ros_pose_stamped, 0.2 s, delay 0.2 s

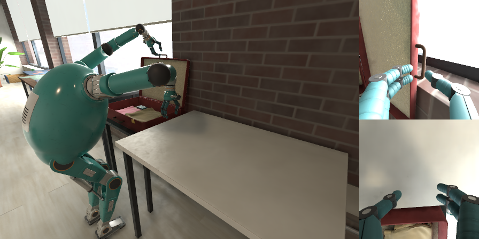R 411 -349 179, 0 0 -100, -100 -1 0, 69, tips 0 -44 146, 12 43 146, -12 42 146. L 720 111 521, 75 3 -66, 66 2 75, 23, tips 0 20 144, 12 -21 146, -12 -20 146. Base. Camera -260 -1086 552, 66 65 -38, 70 -71 0
right_pose: {position: {x: 0.4114, y: -0.3486, z: 0.1789}, orientation: {x: 0.710, y: -0.705, z: 0.001, w: 0.002}}
right_gripper: {position: 0.0693}
right_thumb: {thumb_x: 0.0000, thumb_y: -0.0437, thumb_z: 0.1456}
right_index: {index_x: 0.0115, index_y: 0.0430, index_z: 0.1464}
right_middle: {middle_x: -0.0115, middle_y: 0.0424, middle_z: 0.1464}
left_pose: {position: {x: 0.7201, y: 0.1110, z: 0.5206}, orientation: {x: 0.634, y: 0.656, z: 0.295, w: 0.284}}
left_gripper: {position: 0.0229}
left_thumb: {thumb_x: 0.0000, thumb_y: 0.0196, thumb_z: 0.1443}
left_index: {index_x: 0.0115, index_y: -0.0207, index_z: 0.1457}
left_middle: {middle_x: -0.0115, middle_y: -0.0201, middle_z: 0.1459}
base: {forward: 0.0000, left: 0.0000, turn_left: 0.000}

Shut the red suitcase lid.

right_pose: {position: {x: 0.4113, y: -0.3486, z: 0.1789}, orientation: {x: 0.710, y: -0.705, z: 0.001, w: 0.002}}
right_gripper: {position: 0.0699}
right_thumb: {thumb_x: 0.0000, thumb_y: -0.0445, thumb_z: 0.1455}
right_index: {index_x: 0.0115, index_y: 0.0430, index_z: 0.1469}
right_middle: {middle_x: -0.0115, middle_y: 0.0428, middle_z: 0.1464}
left_pose: {position: {x: 0.7464, y: 0.1123, z: 0.5045}, orientation: {x: 0.634, y: 0.655, z: 0.296, w: 0.284}}
left_gripper: {position: 0.0221}
left_thumb: {thumb_x: 0.0000, thumb_y: 0.0209, thumb_z: 0.1451}
left_index: {index_x: 0.0115, index_y: -0.0201, index_z: 0.1465}
left_middle: {middle_x: -0.0115, middle_y: -0.0200, middle_z: 0.1467}
